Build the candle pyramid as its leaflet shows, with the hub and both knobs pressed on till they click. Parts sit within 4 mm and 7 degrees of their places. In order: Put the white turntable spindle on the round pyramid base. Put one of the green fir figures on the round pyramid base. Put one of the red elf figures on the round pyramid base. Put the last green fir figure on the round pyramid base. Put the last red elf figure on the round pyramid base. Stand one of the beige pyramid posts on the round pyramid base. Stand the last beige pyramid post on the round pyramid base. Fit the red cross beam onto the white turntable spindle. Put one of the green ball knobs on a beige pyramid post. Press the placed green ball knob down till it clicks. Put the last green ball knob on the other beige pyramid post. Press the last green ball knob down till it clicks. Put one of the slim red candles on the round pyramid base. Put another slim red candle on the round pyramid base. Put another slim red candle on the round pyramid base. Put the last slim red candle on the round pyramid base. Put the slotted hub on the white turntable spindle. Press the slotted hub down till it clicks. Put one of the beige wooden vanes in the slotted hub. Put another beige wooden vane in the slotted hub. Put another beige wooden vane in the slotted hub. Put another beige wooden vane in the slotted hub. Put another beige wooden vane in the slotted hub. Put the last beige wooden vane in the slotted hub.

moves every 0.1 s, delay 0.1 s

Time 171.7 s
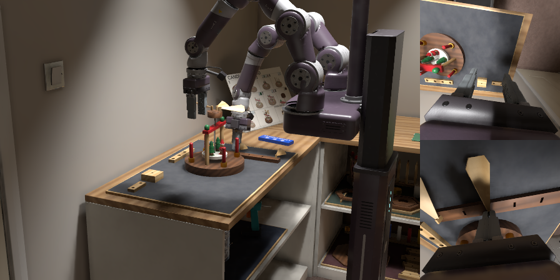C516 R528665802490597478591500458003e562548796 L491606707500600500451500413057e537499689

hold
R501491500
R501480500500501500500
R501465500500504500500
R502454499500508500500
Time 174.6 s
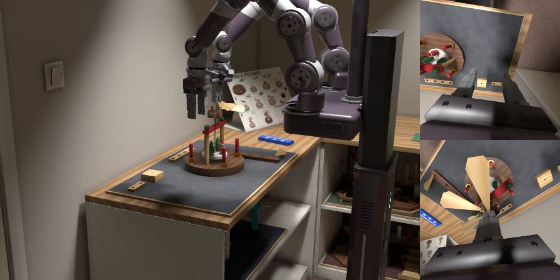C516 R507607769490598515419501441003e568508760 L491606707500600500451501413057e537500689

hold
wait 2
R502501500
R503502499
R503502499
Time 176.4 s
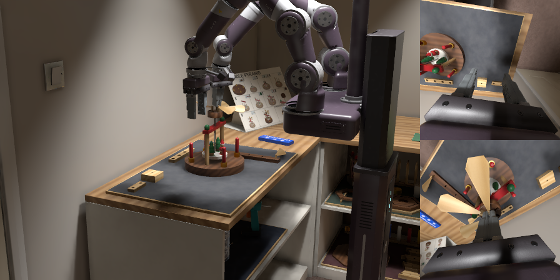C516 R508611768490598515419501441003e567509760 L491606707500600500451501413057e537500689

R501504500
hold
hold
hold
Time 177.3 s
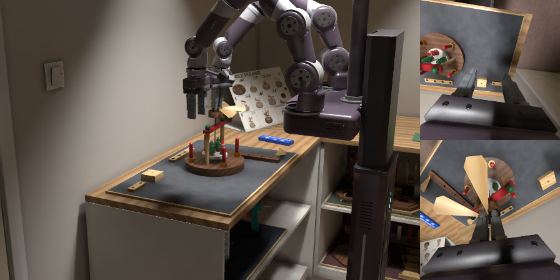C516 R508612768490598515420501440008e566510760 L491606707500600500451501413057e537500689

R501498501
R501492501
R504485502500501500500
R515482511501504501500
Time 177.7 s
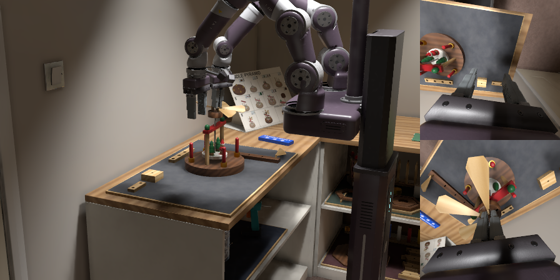C516 R508611769490598515419501441008e567510760 L491606707500600500451501413057e537500689

R528484522501508501503
R539491531501512501500
R545499535502514501504
R548508533503517501500
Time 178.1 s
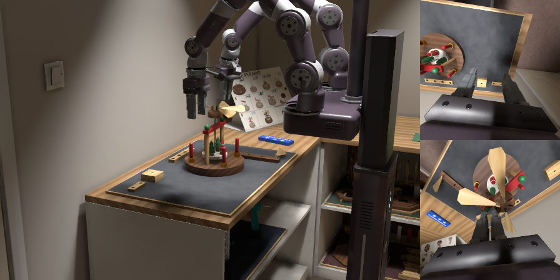C516 R518605777490598517413500450011e576503763 L491606706500600501451501413057e537500689

R549517527503520500500
R547527519504522500500
R545535511504523500500
R542540503504524500500
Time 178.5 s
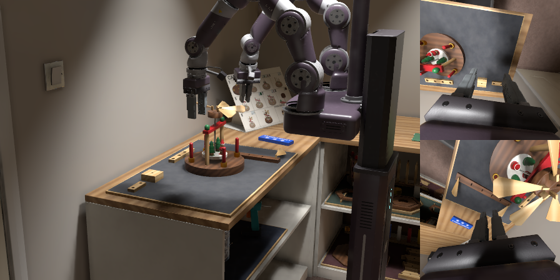C516 R538612789495597523403500476013e584502767 L491606707500600500451501413057e537500689

R540543499505524500504
R539544497505524500500
R538544496504524500500
R536544496503523500500
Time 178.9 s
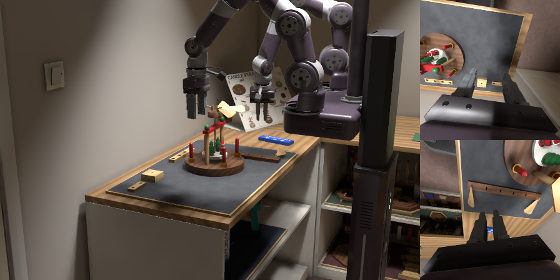C516 R555631789504596529401501511017e582514766 L491606707500600500451501413057e537500689

R533543497503520500500
R524539497502514500500e491533501
R514533498501508500500e488529502 Le501502499
R507525499501504500500e491522501 Le500500500
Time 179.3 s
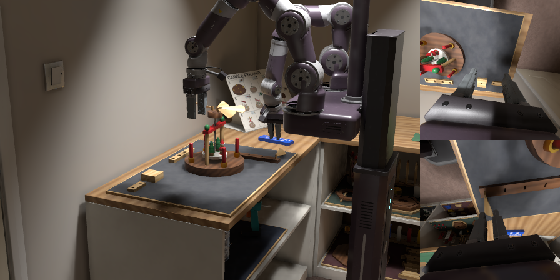C516 R568650788513594531408500539017e579529767 L491606707500600500451500413057e537500689

R503515499
R502507499
hold
hold
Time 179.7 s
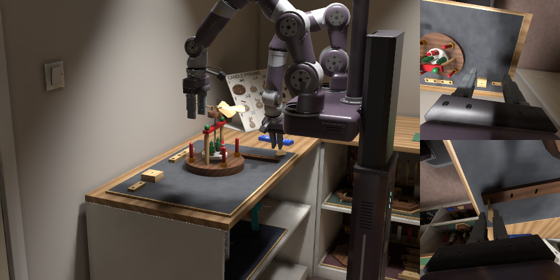C516 R570658788515594531409500542017e576536767 L491606707500600500451501413057e537500689

hold
R500507500
R500515501e491512503
R500516501
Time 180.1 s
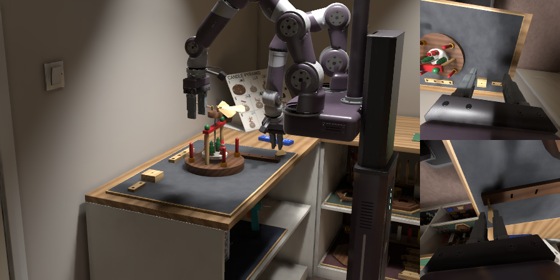C516 R570659788515594531409500542017e576538767 L491606707500600500451501413057e537500689

R500512500
R501507499500500501500
hold
hold
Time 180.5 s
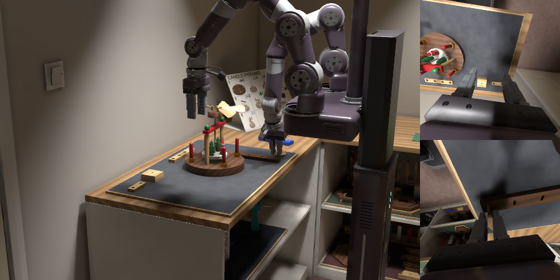C516 R569665788515594531409500542017e574543768 L491606707500600500451500413057e537500689

R500499500500500500483
hold
R501499500
hold
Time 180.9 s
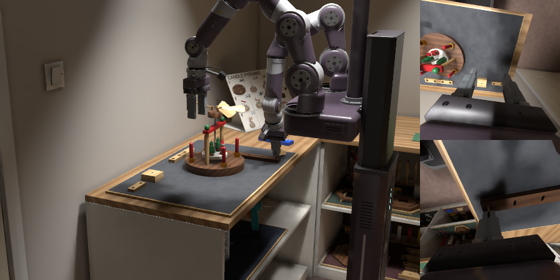C516 R569665788514594531409500542003e574543768 L491606707500600500451501413057e537500689

hold
hold
hold
R500491500
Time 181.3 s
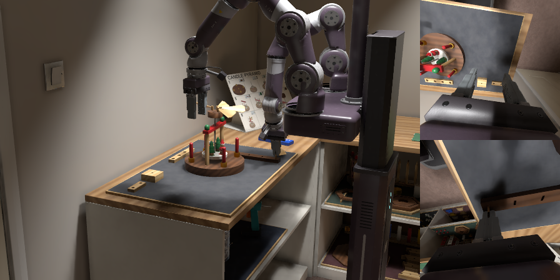C516 R570665788514594531409500542003e574543768 L491606707500600500451501413057e537500689

R500481500
R496467501500495500500
R489456502500488500500
R480451503501479499500
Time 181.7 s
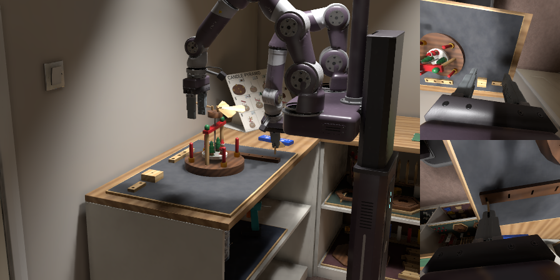C516 R568654788512594532407499537003e576535767 L491606707500600500451501413057e537500689

R472451504501471499500
R467451504501467499500
R466451504501466500500e511461498 Le500501500
R467451503502466500500e511462499 Le501501500
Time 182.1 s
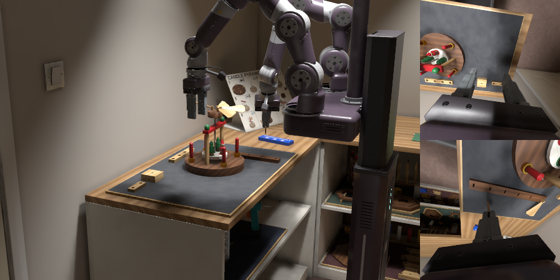C516 R555633790498594535400500495003e582517765 L491606707500600500451501413057e537500689

R467451503502466500500
R466451502501466500500
R466452502501466501500
R465457499501466501500
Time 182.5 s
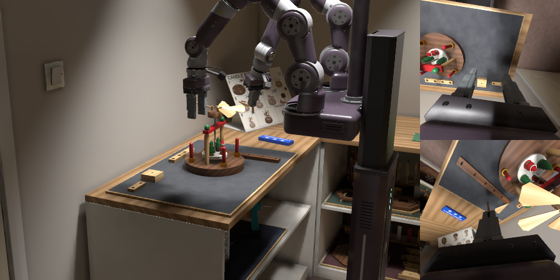C516 R541612791480593531415500447003e587501765 L491606707500600500451500413057e538500689

R465463495501467501500
R461471488501467501500
R458479481500466501500
R454488474500465502500
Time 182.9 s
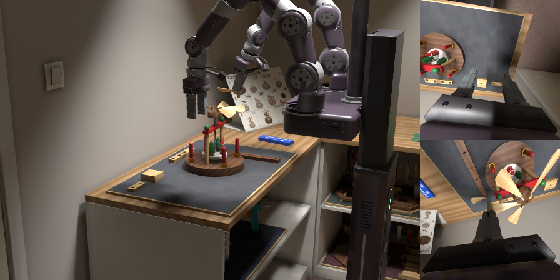C516 R525598787468593519450500413003e588492766 L491606707500600500451500413057e538500689

R452496469500465502500
R454503467500467502500
R458509467499470502500
R471516477499479502500
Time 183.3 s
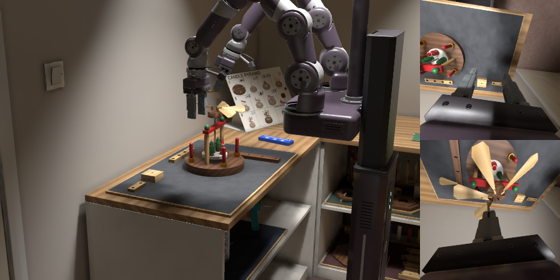C516 R505598775461592501497500400003e579495766 L491606707500600500451500413057e538500689

R485521488499489502500
R495518495
R500510498
R501505500
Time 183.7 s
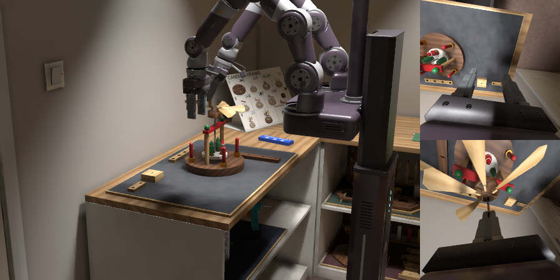C516 R499606770460592495512499401003e569501767 L491606707500600500451500413057e538500688

R501502500
hold
hold
hold
R502500499500499500500
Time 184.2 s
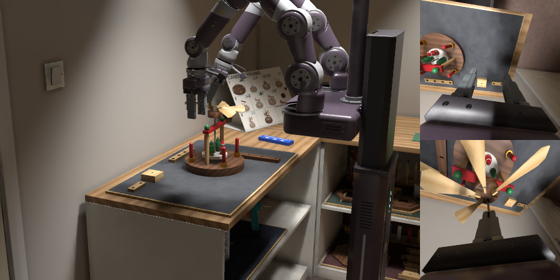C516 R499607770460592495512499401003e568502767 L491606707500600500451501413057e538500688

R502502499500499499500
R501502499
R501502499
R501502500
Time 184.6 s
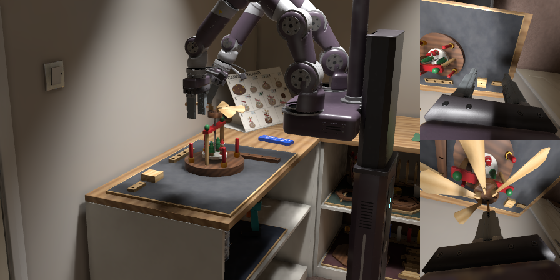C516 R499608770461592494512499401003e568503767 L491606707500600500451501413057e538500688

hold
R501501500
R502502500
R501502500
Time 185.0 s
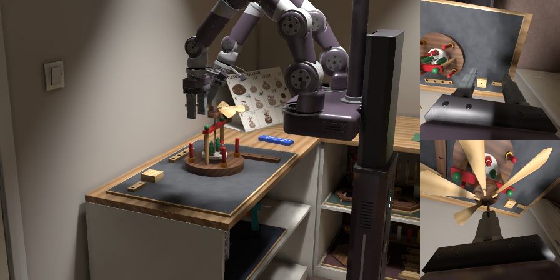C516 R499609770461592494512499401003e567503767 L491606707500600500451501413057e538500688

R501501500
R501501500
R502502500
R502503500
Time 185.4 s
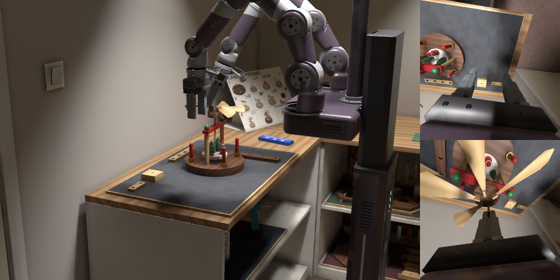C516 R499610770461592494512499401003e567503767 L491606707500600500451501413057e538500688

R501504500
R501504500
R501504500
hold
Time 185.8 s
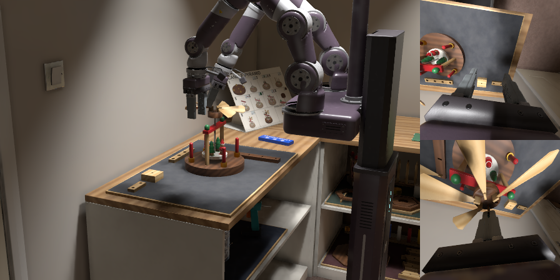C516 R499612770461592494512499401003e565505767 L491606707500600500451501413057e538500688

hold
hold
R501499500500500500510
R501500500500500500506
